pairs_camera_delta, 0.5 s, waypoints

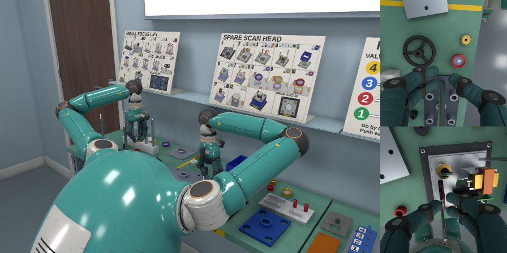R 74 194 1073, 4 96 28, 74 16 -66, 6, tips 0 -12 146, 12 12 147, -12 12 147. L -242 54 1303, 0 94 33, -65 25 -72, 14, tips 0 16 146, 12 -15 147, -12 -15 147. Base. Camera 651, 0 -94 -34

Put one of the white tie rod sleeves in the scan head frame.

R: position x=+6 y=-15 z=-12 rotation rx=-0.1 ry=+0.1 rz=+0.0 grip=+1 thumb thumb_x=+0 thumb_y=+0 thumb_z=+0 index index_x=+0 index_y=+0 index_z=+0 middle middle_x=+0 middle_y=+1 middle_z=+0 | L: position x=+2 y=+4 z=+1 rotation rx=+0.0 ry=-3.5 rz=-0.7 grip=+8 thumb thumb_x=+0 thumb_y=+6 thumb_z=+0 index index_x=+0 index_y=-6 index_z=+0 middle middle_x=+0 middle_y=-6 middle_z=+0 | base forward=+0 left=+0 turn_left=+0.0
